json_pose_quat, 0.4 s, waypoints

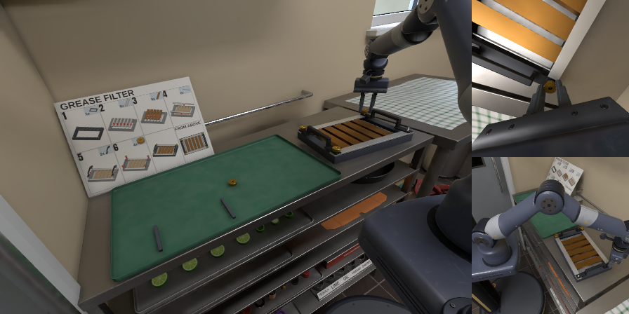R 644 -188 58, -1 0 -100, 61 79 -1, 24. Base. Camera -127 449 417, 85 -9 -52, -17 -98 -10
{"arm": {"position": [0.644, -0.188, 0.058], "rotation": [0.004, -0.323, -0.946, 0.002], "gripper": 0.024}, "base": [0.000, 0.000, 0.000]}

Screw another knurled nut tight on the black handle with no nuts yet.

{"arm": {"position": [0.644, -0.188, 0.056], "rotation": [0.004, -0.552, -0.834, 0.001], "gripper": 0.012}, "base": [0.000, -0.001, 0.000]}
